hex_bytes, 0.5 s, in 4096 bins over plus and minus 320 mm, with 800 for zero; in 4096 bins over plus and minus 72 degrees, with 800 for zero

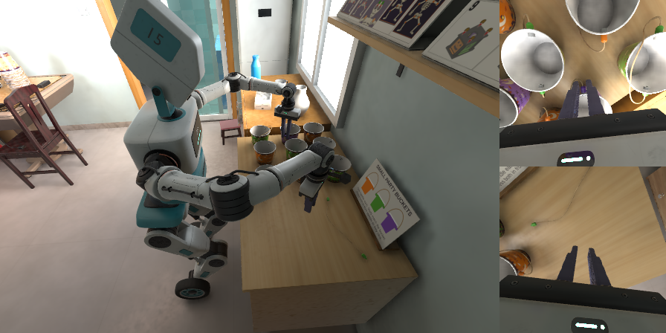R 198 662 515, 4 100 7, -59 9 -80, 24. L 174 710 1047, 0 100 0, -87 0 49, 16. Base. Camera 799, -2 67 75, 100 4 0

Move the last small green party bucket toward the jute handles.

800800800800800800D0380A7FF7B0800800800D04800800800
